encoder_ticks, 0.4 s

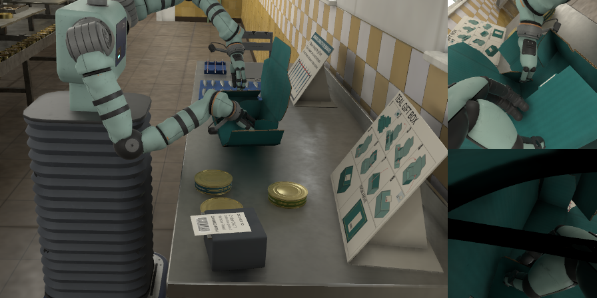R joints 20 12 -17 104 43 -63 -56, 540 -92 34, 78 -12 -61, 15 99 1, 0, tips 17 32 104, 17 42 105, 4 40 104. L joints 101 63 -108 105 132 -28 -26, 475 109 130, 2 -5 -100, -32 94 -6, 34, tips 13 -19 104, 18 -67 106, 3 -64 105. Torso joints 299. Base. Camera 380 -1629 610, 3 92 -39, 100 -2 3
2278,2187,1851,3234,2534,1334,1411,0,17,32,104,17,42,105,4,40,104,3200,2760,816,3246,3549,1733,1752,34,13,-19,104,18,-67,106,3,-64,105,299,0,0,2048

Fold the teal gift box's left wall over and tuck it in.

2279,2186,1850,3229,2533,1341,1407,0,20,63,87,16,23,93,4,28,96,3275,2798,778,3310,3375,1766,2031,39,12,-13,105,17,-65,106,3,-66,106,297,0,0,2048
